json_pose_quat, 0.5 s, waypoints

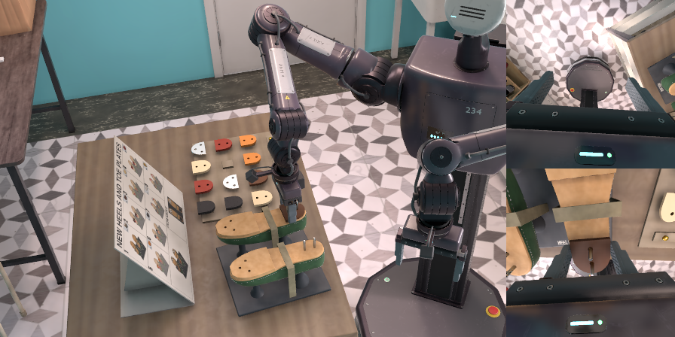R 333 -367 960, 0 0 -100, -75 -66 0, 58. L 511 35 1109, 0 0 -100, 0 -100 0, 110. Base. Camera 1447 171 2241, -64 -36 -67, -43 90 -8
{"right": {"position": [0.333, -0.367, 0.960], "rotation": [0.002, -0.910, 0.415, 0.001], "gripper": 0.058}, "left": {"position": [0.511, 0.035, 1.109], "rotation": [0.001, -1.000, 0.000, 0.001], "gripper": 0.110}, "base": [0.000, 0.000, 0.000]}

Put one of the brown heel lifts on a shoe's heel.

{"right": {"rotation": [-0.001, -0.910, 0.415, -0.002], "gripper": 0.069}, "left": {"rotation": [0.001, -1.000, 0.000, 0.000]}, "base": [0.000, 0.000, 0.001]}
